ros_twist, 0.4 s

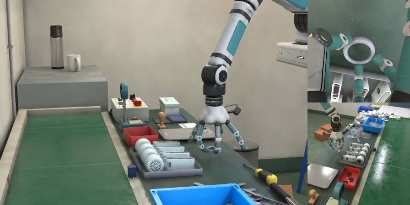R 562 303 44, 0 0 -100, 62 79 0, 50, tips 0 -32 146, 98 -32 140, 20 27 147, -19 27 147, -98 -32 140. Camera 1074 1955 526, -18 -97 -19, -98 18 -1

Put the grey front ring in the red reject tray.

twist: {linear: {x: 0.094, y: -0.110, z: 0.150}, angular: {x: 0.01, y: -0.01, z: 0.43}}
gripper: {position: 0.035}
thumb: {thumb_x: 0.000, thumb_y: 0.000, thumb_z: 0.000}
index: {index_x: -0.015, index_y: 0.005, index_z: 0.009}
middle: {middle_x: 0.000, middle_y: 0.000, middle_z: 0.000}
ring: {ring_x: 0.000, ring_y: 0.000, ring_z: 0.000}
little: {little_x: 0.015, little_y: 0.005, little_z: 0.009}
